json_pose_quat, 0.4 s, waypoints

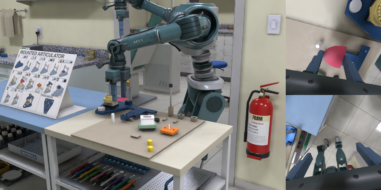R 398 -124 1192, 0 0 -100, 0 -100 0, 110. L 421 393 965, -1 1 -100, -63 -78 0, 49. Base. Camera 416 1707 1332, -7 -96 -26, -100 8 -2
{"right": {"position": [0.398, -0.124, 1.192], "rotation": [0.000, 1.000, 0.000, 0.000], "gripper": 0.110}, "left": {"position": [0.421, 0.393, 0.965], "rotation": [0.003, -0.943, 0.331, 0.004], "gripper": 0.049}, "base": [0.000, 0.000, 0.000]}

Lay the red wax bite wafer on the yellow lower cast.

{"right": {"position": [0.398, -0.124, 1.191]}, "left": {"position": [0.448, 0.294, 0.966], "rotation": [0.000, -0.945, 0.326, 0.002], "gripper": 0.046}}
